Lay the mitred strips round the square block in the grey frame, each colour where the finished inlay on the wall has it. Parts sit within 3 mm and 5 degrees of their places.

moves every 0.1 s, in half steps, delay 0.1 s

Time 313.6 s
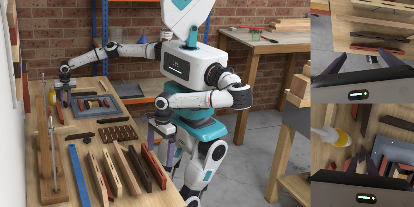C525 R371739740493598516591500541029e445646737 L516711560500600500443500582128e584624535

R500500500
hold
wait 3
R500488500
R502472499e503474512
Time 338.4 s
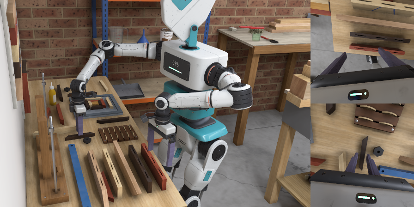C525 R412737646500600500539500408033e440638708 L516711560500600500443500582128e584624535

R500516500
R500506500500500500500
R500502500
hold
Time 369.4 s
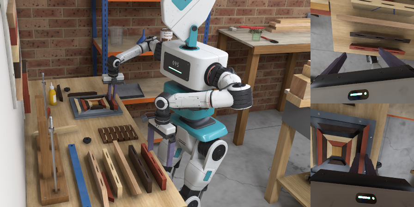C525 R443731750494599515594500534019e503646786 L516711560500600500443500582128e584624535

R499508506500500500500
R501510502503500501500
R503508498504500502500
R503504498
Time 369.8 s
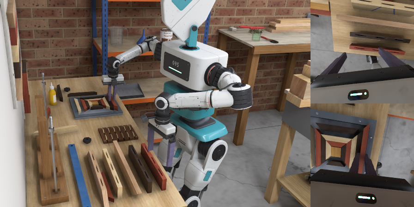C525 R443733751494599516594501534019e503646786 L516711560500600500443500582128e584624535

hold
hold
R500500500502500499515
hold
hold
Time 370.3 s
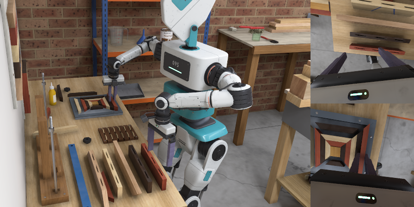C525 R443733751494598517594500534019e502646786 L516711560500600500443500582128e584624535

hold
hold
hold
hold
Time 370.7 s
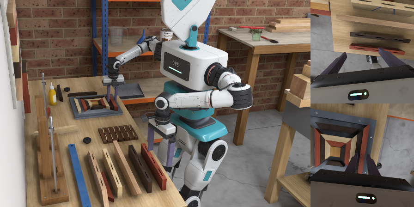C525 R443733751494598517594500534034e502646786 L516711560500600500443500582128e584624535

hold
R500488500
R500472500e511504502
R502454499e516508502
R500442500
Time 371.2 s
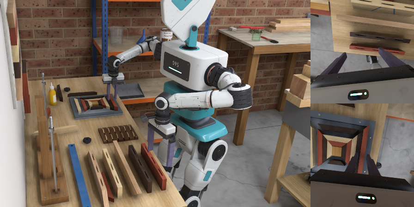C525 R443727751494598517594500534034e504647786 L516711560500600500443500582128e584624535

R499438498
R500444500
R500462500
R500482500
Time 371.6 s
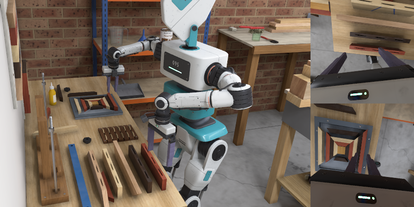C525 R443716751494598517594500534034e505646786 L516711560500600500443500582128e584624535

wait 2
R500500500
hold
B500500501
B500500506
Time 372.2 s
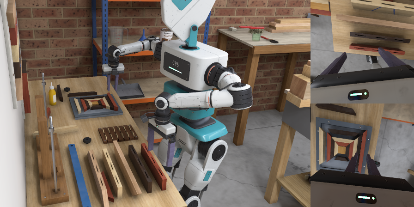C525 R443715750494598517594500534034e505646786 L516711560500600500443500582128e584624535

B500500516
B500500527
R499500498 L502500499 B500500538
B500500548
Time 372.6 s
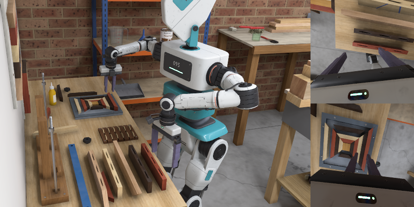C525 R438715743493598516592500539034e500646784 L522711557500600500438500579128e590624536

L502500499 B500500557
R499500498 B500500564
B500500569
B500500574
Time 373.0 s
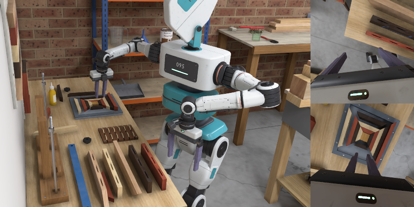C525 R426715719490598515583500555034e481646771 L543711552500600500425500566128e612624542

B500500576
B500500577
B500500576
B500500574
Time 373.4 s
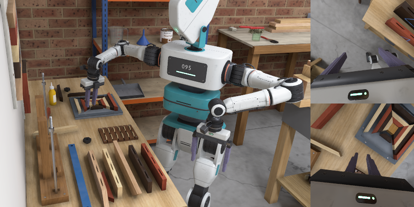C525 R418715686487598512568500573034e459646750 L571711550500600500412500547128e640624557

B500500569
B500500563
B500500556
B500500548
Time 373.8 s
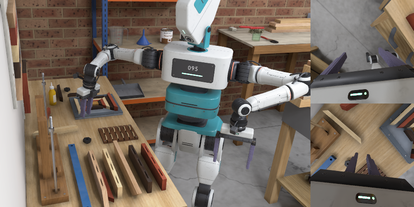C525 R417715656485598509552500586034e444646726 L595711555500600500404500528128e662624576

B500500538
R499500503 B500500527
B500500516
R499500503 L497500499
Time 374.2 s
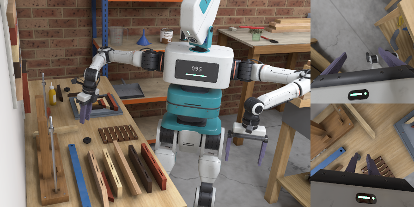C525 R419715641484598508542500591034e438646711 L607711559500600500402500517128e672624589

hold
hold
hold
R505500490500498500466
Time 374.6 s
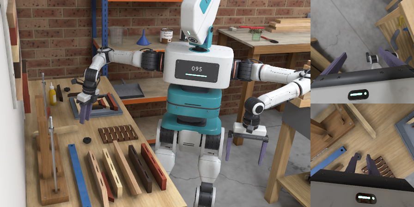C525 R420715641484598507542500591034e438646711 L607711559500600500401500517128e672624590

R511500474499496498500
R522502443497490499500
R535502415496484498500
R543504398496482498500
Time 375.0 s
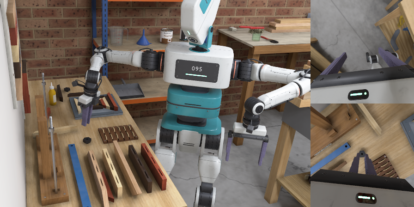C525 R424715629484599505535501594000e432644701 L607711559500600500401500517128e672624590

R545504392495480496500
R546506391495480496500
R546506391495480496500
R546506391495480496500
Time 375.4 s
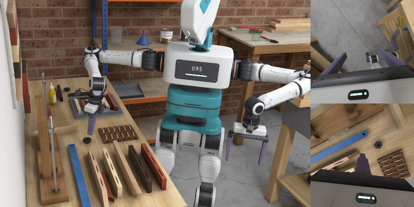C525 R433717608486599500523503597000e425639683 L607711559500600500401500517128e672624590

R546504391494480494500
R546504391494480494500e506474391
R545506390497480495500e511474393
R545506390495480496500e521482393
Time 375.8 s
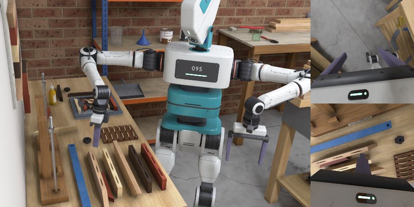C525 R443718584490599496508505600000e423634658 L607711559500600500401500517128e672624590

R546508391495480496500e528488401
R545508392495480496500
R544506391497480495500
R545508392496478493500
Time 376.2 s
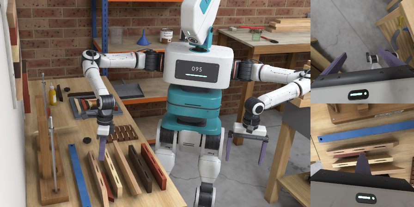C525 R455720557494600493491507599000e432631629 L607711559500600500401500517128e672624590

R546508391494478494500
R545508390495480496500
R544508391497480495500
R541508395497480495500
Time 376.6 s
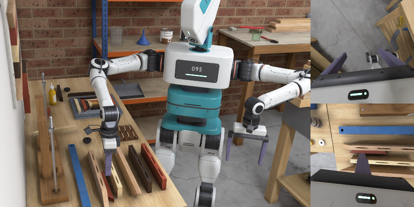C525 R464721536500600490478509597000e442634615 L607711559500600500401500517128e672624590

R538508404497482495500
R526506433496488498500
R513504465497494499500
R503502486
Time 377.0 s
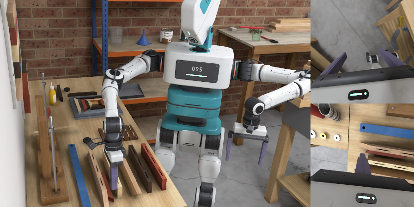C525 R471723518504599489467511594000e461640599 L607711559500600500401500517128e672624590

hold
hold
hold
hold
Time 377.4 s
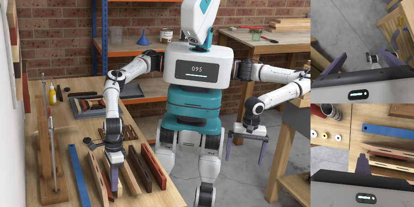C525 R471723517504599489467512594000e463641598 L607711559500600500401500517128e672624590

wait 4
R499506498
R499516498
R501532497
R499546498
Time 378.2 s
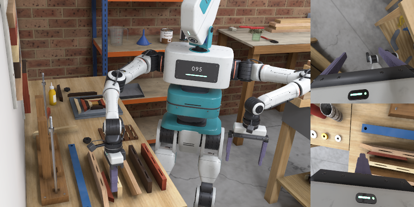C525 R471724517504599489467512594000e463642598 L607711559500600500401500517128e672624590

R500554500
R502554499
R500546500
R500534500
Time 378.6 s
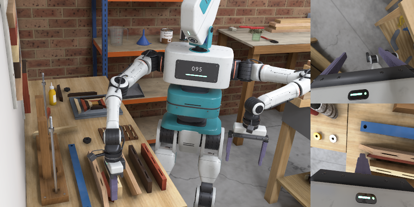C525 R471737517504599489467512594000e468650597 L607711559500600500401500517128e672624590

R498520504
R497508509
R489502524
R485500536
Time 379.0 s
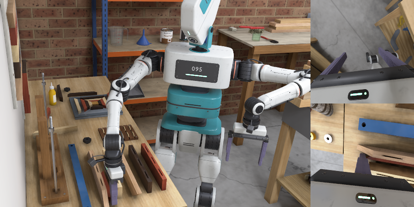C525 R471740518504599489467512594000e467651597 L607711559500600500401500517128e672624590

R483500547
R480500551e440476539
R482500552
R482500552
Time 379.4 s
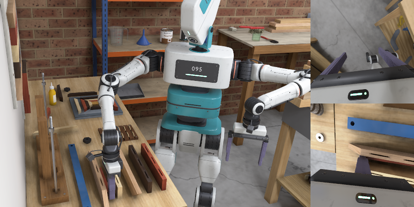C525 R467741529504599488467512594000e451646607 L607711559500600500401500517128e672624590

R482500552
R482500552
R482500552
R483500554
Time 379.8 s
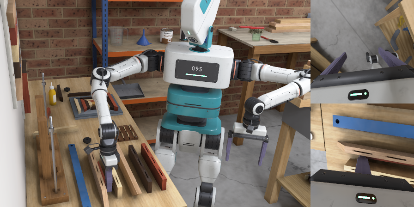C525 R463740539504599488467512594000e444644614 L607711559500600500401500517128e672624590

R482500552
R482500552
R482500552
R482500552
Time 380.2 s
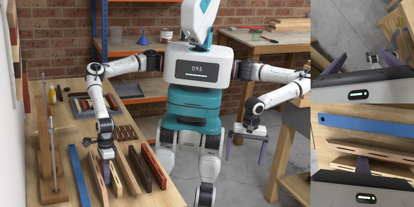C525 R459740550504599488467512594000e436642623 L607711559500600500401500517128e672624590

R482500552
R480500551
R482500552
R482502552e480488546
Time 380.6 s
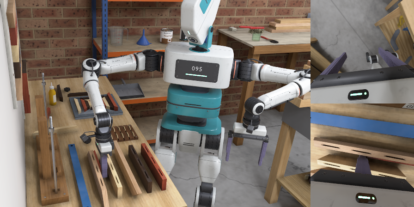C525 R455740563504599488467512593000e429640636 L607711559500600500401500517128e672624590

R482502552
R480500551
R481500548
R484500541
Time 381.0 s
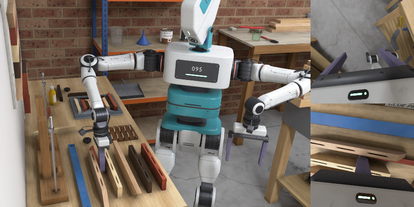C525 R450740575504599488467512594000e425639647 L607711559500600500401500517128e672624590

R490500528
R495500515
R500496504
R501488497
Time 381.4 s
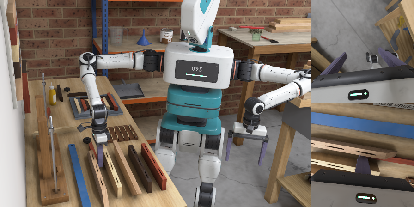C525 R449740580504599488467512594000e424639651 L607711559500600500401500517128e672624590

R500472496
R500456500
R500444500
R502442499
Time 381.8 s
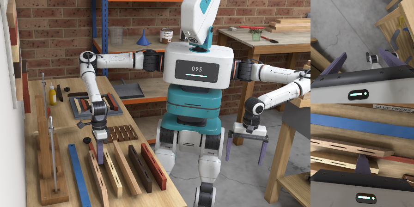C525 R449735580504599489467512594000e424638653 L607711559500600500401500517128e672624590

R502450499
R501462502500500500534
R496472505502506499500
R493478514503518498500
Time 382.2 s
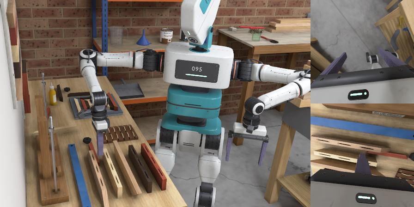C525 R449723580504599488467512594000e423636657 L607711559500600500401500517128e672624590

R486472533505540497500
R479464549506560494500
R476468558505570492500
R474478562505574492500
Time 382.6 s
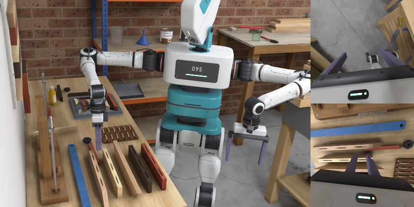C525 R446717586504599490495510599034e423636664 L607711559500600500401500517128e672624590

R474494562505576490500
R474508562502576489500
R472520563501576490500e518518579
R472530563501576490500e522520581
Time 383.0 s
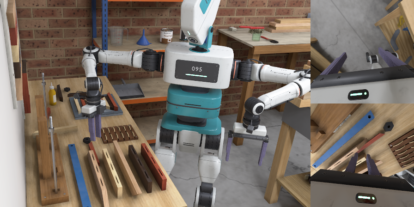C525 R440715600506599490550506586034e424638681 L607711559500600500401500517128e672624590

R474534560498574489500e527520578
R478532555496566491500
R485524539498546494500
R491514523501526497500
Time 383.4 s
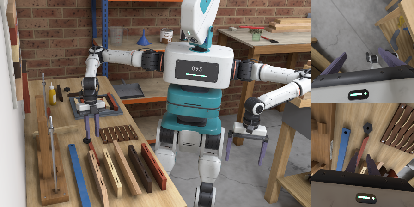C525 R434722615506599484590501543034e431642700 L607711559500600500401500517128e672624590

R498506508
R499502503500502500500
hold
R500500500500500500500
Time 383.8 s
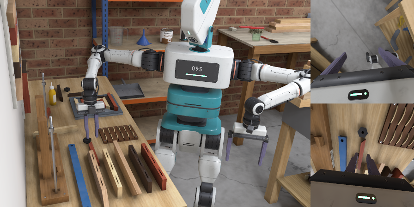C525 R433724616506598484593500536034e432642701 L607711559500600500401500517128e672624590

R499502498
R500518496503500501500
R499536491507500503500
R498552489507502503500
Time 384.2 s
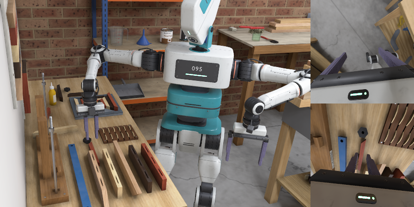C525 R433728615505599486593500536034e430641697 L607711559500600500401500517128e672624590

R500558493
R501550494502500499500
R502536496500500500466
R501520497
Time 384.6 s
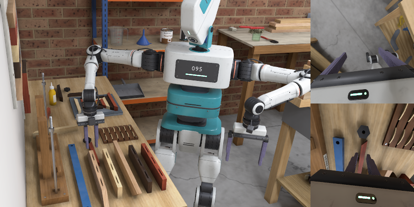C525 R433738614505599488594499535034e427640691 L607711559500600500401500517128e672624590

R500508500500500500500
hold
R500500500
hold
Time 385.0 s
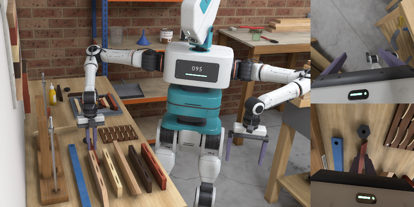C525 R433740614505599488594500535018e427640690 L607711559500600500401500517128e672624590

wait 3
R500490500
R500480500
R500474500
R500474500
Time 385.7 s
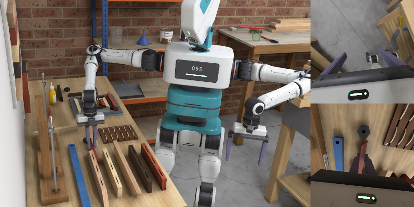C525 R433736614505599488594500535018e427640691 L607711559500600500401500517128e672624590

R500472500e506510513
R501470502
R499458510500496500500
R493448526500492500500
